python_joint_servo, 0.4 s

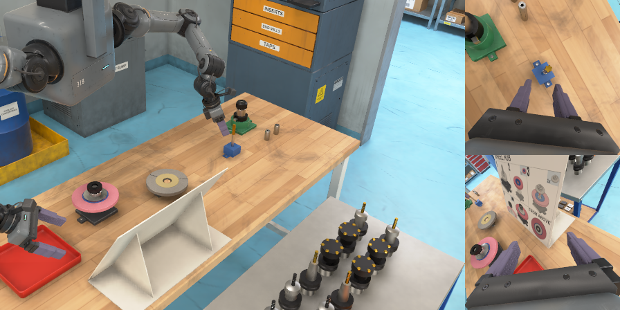R joints 10 120 -82 121 28 30 -103, 280 -469 208, 58 53 -62, 56 -81 -17, 94. L joints 50 73 -73 123 -72 -45 -15, 398 389 115, 35 23 -91, 54 -84 0, 44. Torso joints 528. Base. Camera 974 -1225 1118, -26 79 -55, 93 36 8
right.servo_j([0.172, 2.098, -1.425, 2.104, 0.488, 0.519, -1.799])
right.gripper.move(0.094)
left.servo_j([0.870, 1.273, -1.272, 2.150, -1.248, -0.782, -0.254])
left.gripper.move(0.044)
torso.move(0.528)
base.move(0.000, 0.000, 0.000)

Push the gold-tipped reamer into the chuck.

left.servo_j([0.862, 1.270, -1.273, 2.126, -1.218, -0.782, -0.288])
